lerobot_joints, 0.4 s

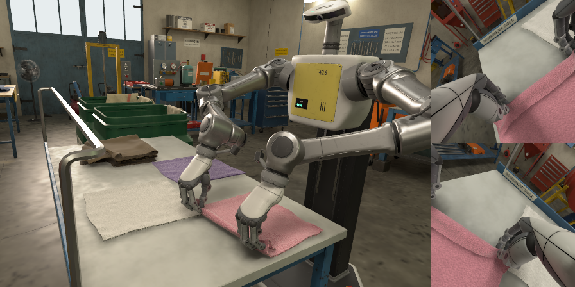R joints 73 17 -81 78 52 -72 76, 684 88 834, -23 -3 -97, 97 11 -23, 0, tips 18 49 132, 27 63 136, 6 63 135, -11 56 131. L joints 56 63 -75 106 52 -62 70, 651 300 834, -24 -3 -97, -97 -8 24, 0, tips 19 -50 132, 24 -64 137, 6 -60 135, -11 -54 132. Torso joints 719. Base. Camera 1075 747 1236, -53 -80 -26, -84 54 4
{"right_j1.pos": 72.8, "right_j2.pos": 16.6, "right_j3.pos": -80.5, "right_j4.pos": 78.2, "right_j5.pos": 51.7, "right_j6.pos": -71.7, "right_j7.pos": 75.8, "right_grip.pos": 0, "right_thumb_x.pos": 18.4, "right_thumb_y.pos": 48.5, "right_thumb_z.pos": 131.7, "right_index_x.pos": 27.2, "right_index_y.pos": 63.4, "right_index_z.pos": 135.8, "right_middle_x.pos": 6.5, "right_middle_y.pos": 63.1, "right_middle_z.pos": 135.3, "right_ring_x.pos": -11.0, "right_ring_y.pos": 55.9, "right_ring_z.pos": 131.5, "left_j1.pos": 56.5, "left_j2.pos": 63.1, "left_j3.pos": -75.2, "left_j4.pos": 105.7, "left_j5.pos": 51.9, "left_j6.pos": -61.8, "left_j7.pos": 69.6, "left_grip.pos": 0, "left_thumb_x.pos": 18.7, "left_thumb_y.pos": -50.4, "left_thumb_z.pos": 131.9, "left_index_x.pos": 23.7, "left_index_y.pos": -63.9, "left_index_z.pos": 136.6, "left_middle_x.pos": 5.7, "left_middle_y.pos": -59.5, "left_middle_z.pos": 135.4, "left_ring_x.pos": -11.1, "left_ring_y.pos": -53.8, "left_ring_z.pos": 131.6, "t1.pos": 718.6, "forward.pos": 0.0, "left.pos": 0.0, "turn_left.pos": 0.0}

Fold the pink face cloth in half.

{"right_j1.pos": 73.3, "right_j2.pos": 16.4, "right_j3.pos": -81.4, "right_j4.pos": 77.3, "right_j5.pos": 52.6, "right_j6.pos": -70.8, "right_j7.pos": 75.6, "right_grip.pos": 0, "right_thumb_x.pos": 20.9, "right_thumb_y.pos": 74.5, "right_thumb_z.pos": 117.7, "right_index_x.pos": 22.1, "right_index_y.pos": 42.4, "right_index_z.pos": 126.3, "right_middle_x.pos": 5.7, "right_middle_y.pos": 51.6, "right_middle_z.pos": 130.4, "right_ring_x.pos": -11.0, "right_ring_y.pos": 56.9, "right_ring_z.pos": 131.5, "left_j1.pos": 56.6, "left_j2.pos": 62.8, "left_j3.pos": -75.3, "left_j4.pos": 104.9, "left_j5.pos": 52.3, "left_j6.pos": -61.8, "left_j7.pos": 69.2, "left_grip.pos": 0, "left_thumb_x.pos": 21.2, "left_thumb_y.pos": -76.4, "left_thumb_z.pos": 117.4, "left_index_x.pos": 21.3, "left_index_y.pos": -39.8, "left_index_z.pos": 125.8, "left_middle_x.pos": 5.7, "left_middle_y.pos": -49.2, "left_middle_z.pos": 129.9, "left_ring_x.pos": -11.1, "left_ring_y.pos": -54.7, "left_ring_z.pos": 131.6, "t1.pos": 717.9, "forward.pos": 0.0, "left.pos": 0.0, "turn_left.pos": 0.0}
